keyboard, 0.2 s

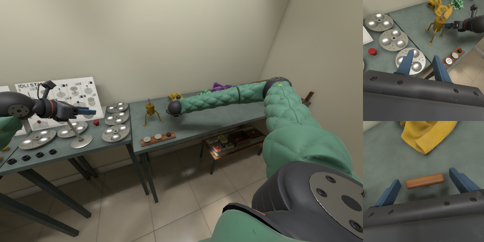R -38 497 769, -2 63 78, 100 0 2, 109. L -423 300 469, 38 55 75, 89 0 -45, 43. Camera 540, 0 60 80, 100 0 0

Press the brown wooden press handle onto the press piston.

R> f14 w6
